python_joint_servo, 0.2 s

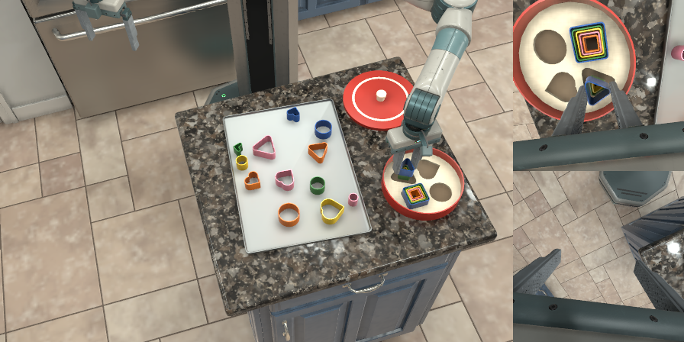R joints 103 50 -84 126 106 -98 77, 469 -229 235, 0 0 -100, 0 100 0, 128. L joints 73 78 -76 86 -93 87 42, 526 639 59, 0 -1 -100, 57 -82 0, 39. Torso joints 766. Base. Camera 1483 633 1481, -49 -22 -84, -33 94 -6
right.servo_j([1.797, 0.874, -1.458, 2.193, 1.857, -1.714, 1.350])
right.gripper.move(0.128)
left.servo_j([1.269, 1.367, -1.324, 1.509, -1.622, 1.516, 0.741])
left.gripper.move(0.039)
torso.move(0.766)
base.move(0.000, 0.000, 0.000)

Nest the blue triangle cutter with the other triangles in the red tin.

right.servo_j([1.798, 0.874, -1.458, 2.193, 1.858, -1.714, 1.350])
left.servo_j([1.276, 1.364, -1.386, 1.504, -1.619, 1.459, 0.743])
left.gripper.move(0.034)
